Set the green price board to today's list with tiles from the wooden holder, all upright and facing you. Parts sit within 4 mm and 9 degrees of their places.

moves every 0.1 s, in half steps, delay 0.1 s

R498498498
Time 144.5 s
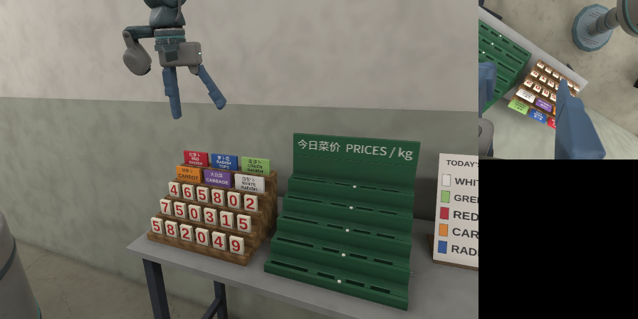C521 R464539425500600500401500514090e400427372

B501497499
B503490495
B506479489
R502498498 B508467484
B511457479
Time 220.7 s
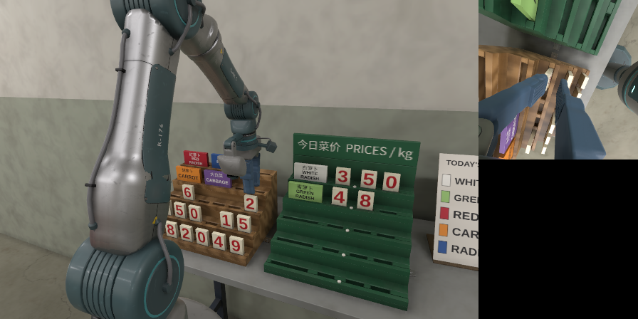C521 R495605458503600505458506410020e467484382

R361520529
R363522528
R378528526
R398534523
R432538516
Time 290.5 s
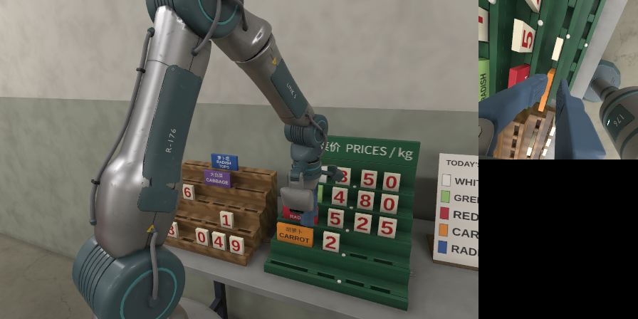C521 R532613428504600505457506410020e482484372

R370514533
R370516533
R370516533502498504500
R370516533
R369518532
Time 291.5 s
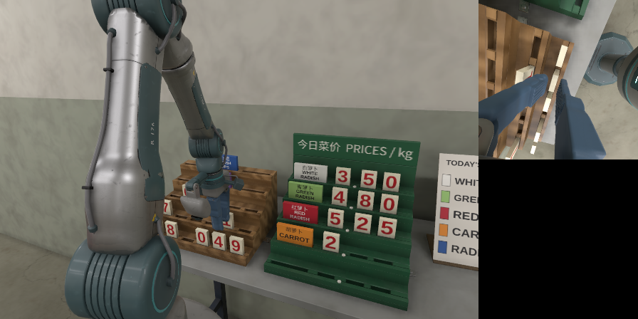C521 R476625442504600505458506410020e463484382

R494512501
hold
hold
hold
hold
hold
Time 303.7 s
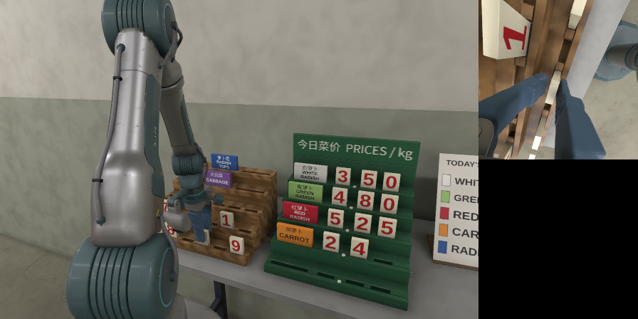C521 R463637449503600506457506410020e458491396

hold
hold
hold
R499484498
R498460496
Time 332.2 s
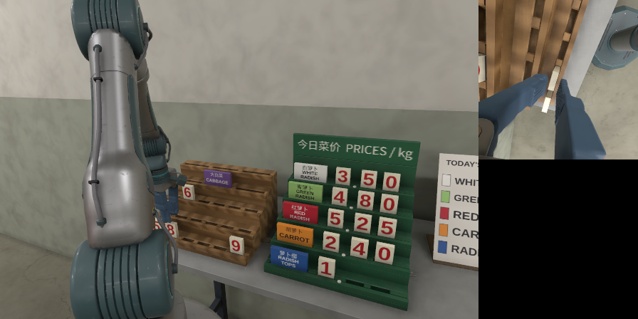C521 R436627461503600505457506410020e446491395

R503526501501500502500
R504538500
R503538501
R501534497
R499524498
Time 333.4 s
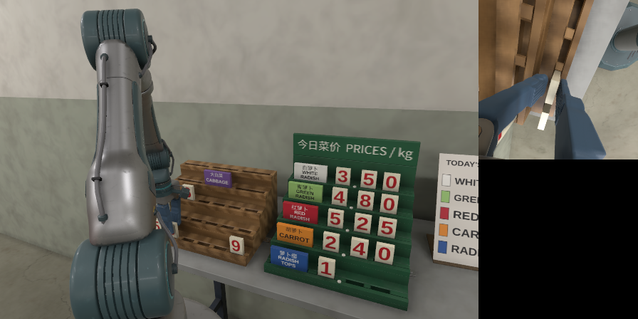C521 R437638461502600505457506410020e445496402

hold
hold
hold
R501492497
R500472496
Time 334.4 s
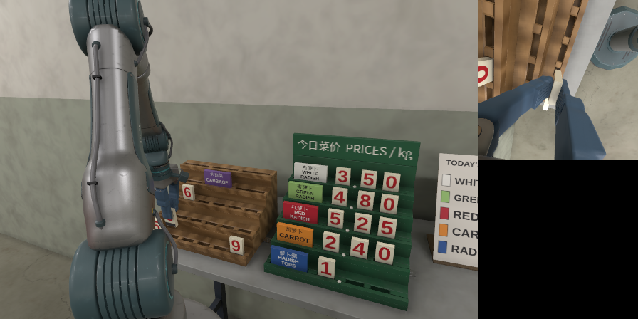C521 R440620459502600506457506410011e449487389

R602468450
R618484445
R626494439
R628498438
R628500438
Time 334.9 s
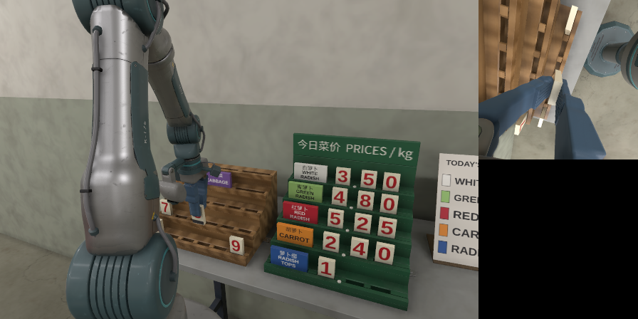C521 R468615445501600506457506410011e460482376

R629500440
R629498440
R629498440
R628498438
R628500438
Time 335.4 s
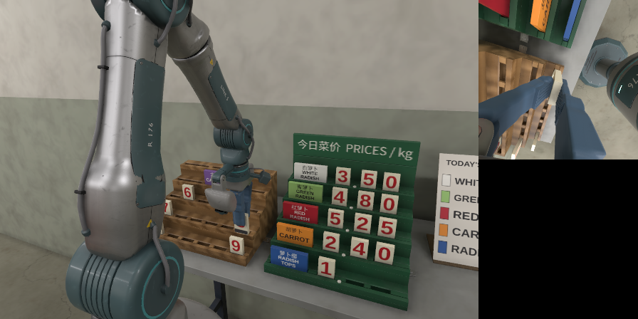C521 R497615432500600506457506410011e468481370

R629500440
R627498441
R627498441
R626498439
R629500440498500496500
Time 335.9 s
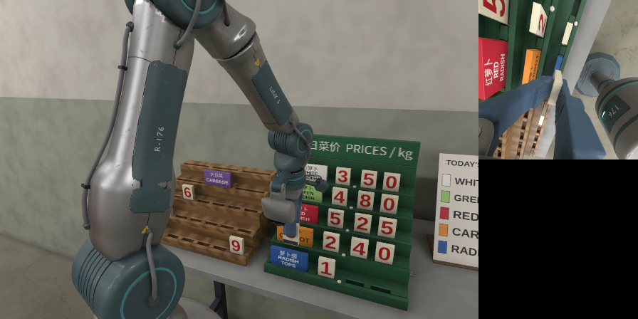C521 R529615418501600506457506410011e479482367

R627502441
R620514444
R607528450
R579550466
R549564482
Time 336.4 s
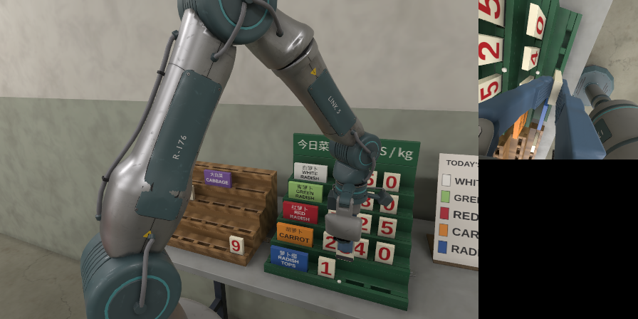C521 R558619404501600506457506410011e496487366

R522562494
R506546499
R497524499
R497508499
hold
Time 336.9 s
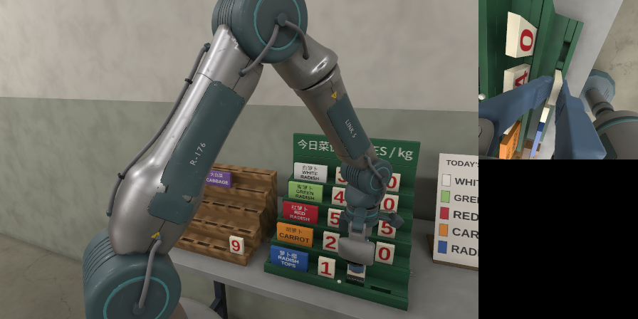C521 R563631403502600506457506410011e506494370

hold
hold
R497496499
R496496500
R494496501
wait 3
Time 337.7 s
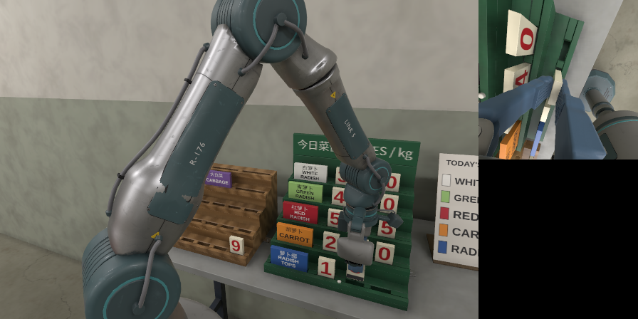C521 R562631403502600506457506410011e506494370

R499506498499500498500
R499516498498500496500
R498524501
R498524501
R497520499
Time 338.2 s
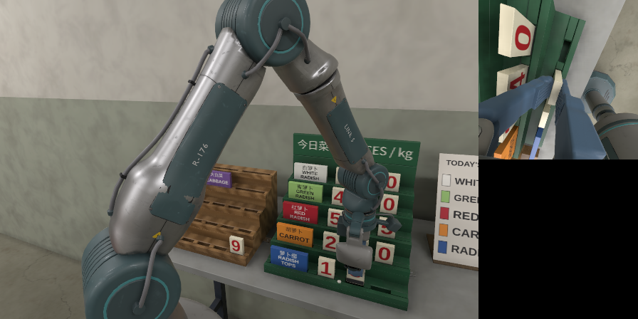C521 R562635403503600505457506410011e508495371

R497514499
R497506499
hold
hold
R497498499500500500510
R497498499500500500509
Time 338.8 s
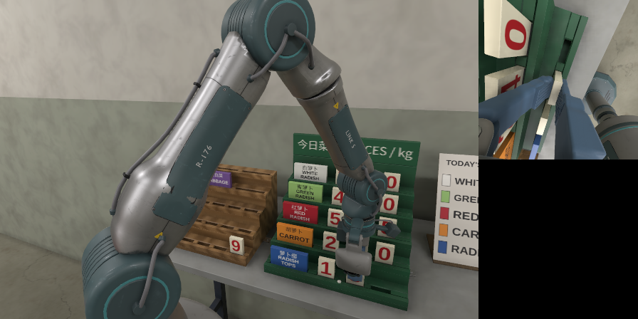C521 R562638403503600505457506410011e510497372

hold
hold
R497484499
R496460497
R488438499
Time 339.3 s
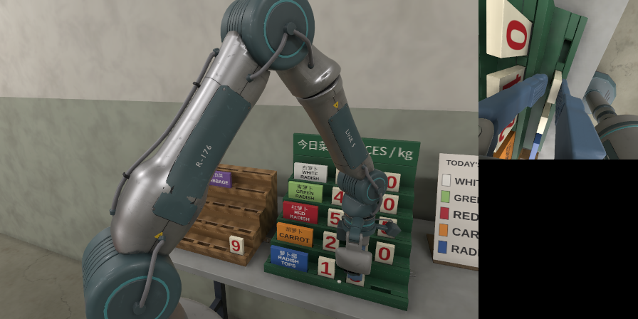C521 R562635403503600505457506410020e508495371

R475428503
R449436517
R419452534
R392472548
R380488554
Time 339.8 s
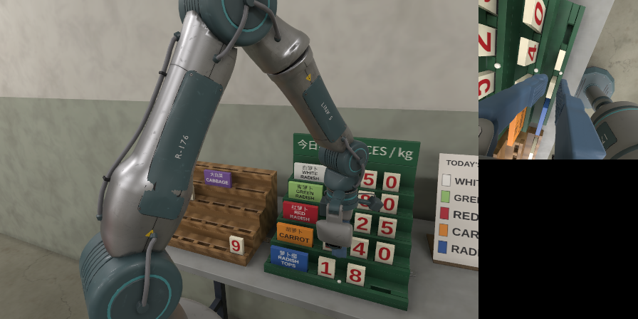C521 R550622408504600505458506410020e496488368

R374496557
R374498557
R372498558
R372498558504500503500
R372498558
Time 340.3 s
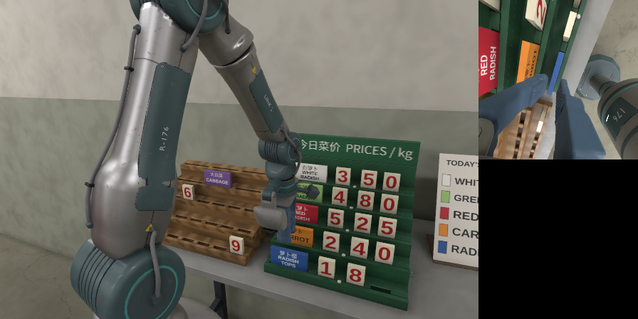C521 R516621424504600505457506410020e477483372

R372498558
R372500558
R373498560
R372498558
R372498558
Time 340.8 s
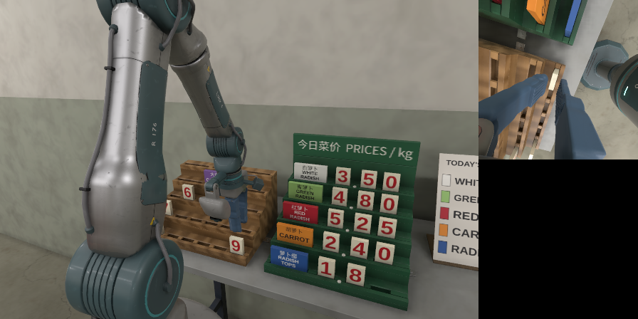C521 R488621437505600505457507410020e468482376

R372500558
R373500560
R372498558
R372498558
R374498557
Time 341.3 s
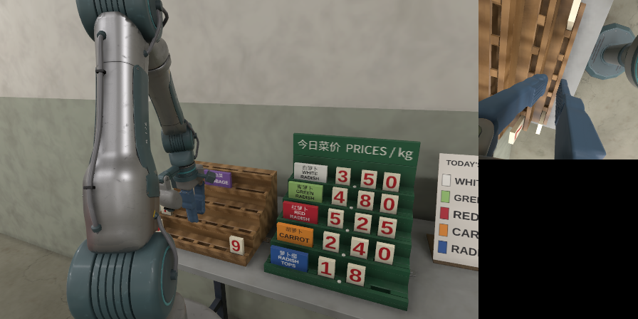C521 R456621451505600505457507410020e456485384

R374500557501500506500
R382506555
R393514550502500504500
R420522538
R451528523
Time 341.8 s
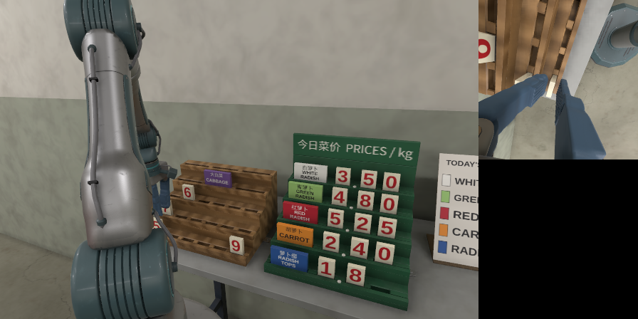C521 R426624465504600505457506410020e441492396

R481524511
hold
R500500500
hold
hold
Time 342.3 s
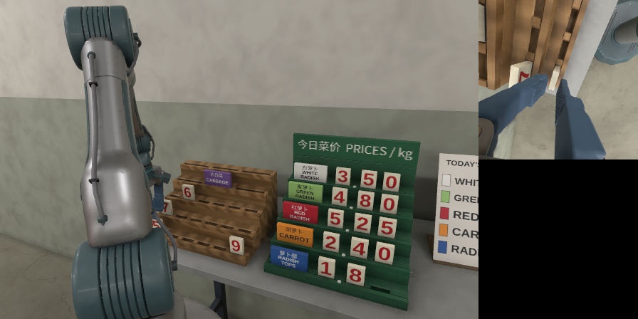C521 R423627467503600506457506410020e439495399

hold
hold
R503498496
R505498496
hold
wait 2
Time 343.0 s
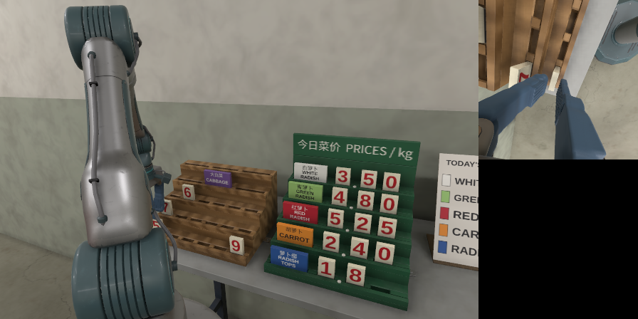C521 R423627467503600506457506410020e440494399

R502510499
R502526499
R502538499
R500540500
R502532499
R502522499
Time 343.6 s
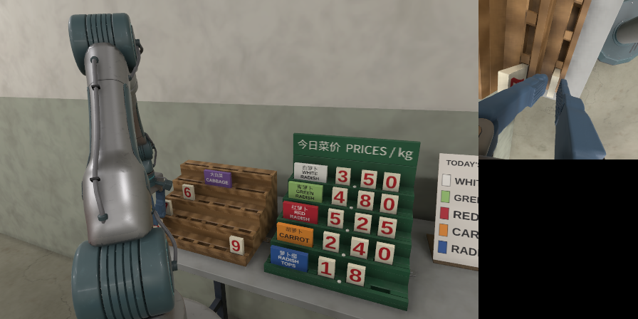C521 R424634467503600505457506410020e439498403

R502510499
hold
hold
hold
R501496497500500500480
hold
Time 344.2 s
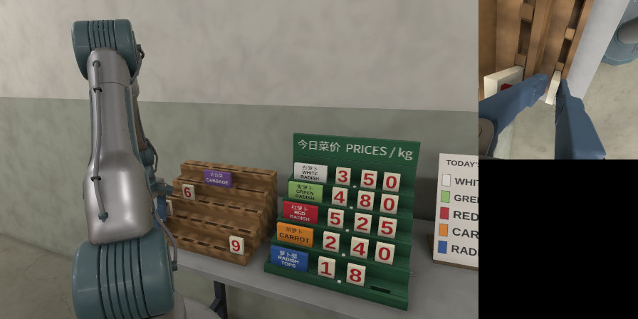C521 R424638468503600506457506410020e438499405

hold
hold
hold
hold
R500484496
R500460496
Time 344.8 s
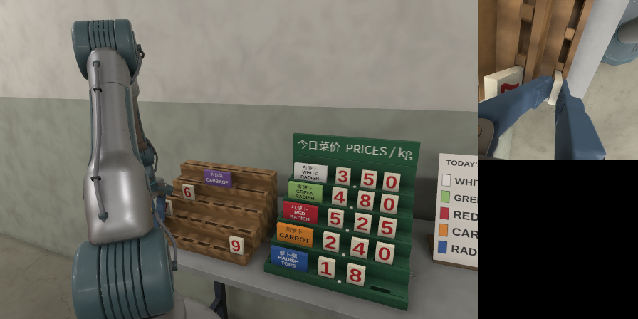C521 R424638468503600505457506410011e438499405

R503430492
R507410488
R527412478
R557428466
R590454456
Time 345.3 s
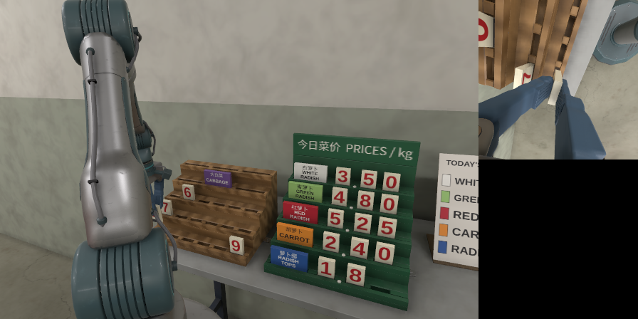C521 R427620465503600506457506410011e444489391

R613476445
R624492440
R628498438
R629498440
R629498440
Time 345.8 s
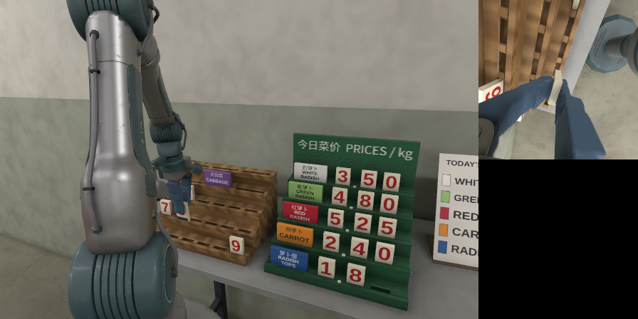C521 R452616453502600506457506410011e454484381

R629498440
R628498438
R628498438
R629498440
R629500440
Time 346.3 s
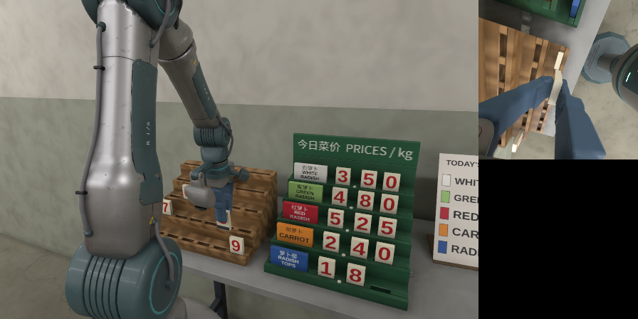C521 R487615436501600506457506410011e467481371

R629500440
R626500439
R627498441
R629498440
R629498440
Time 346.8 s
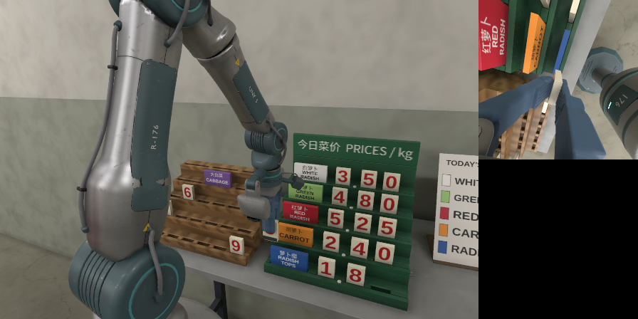C521 R516615423501600506457506410011e475481368

R629498440
R627498441
R627498441
R627498441
R623506442
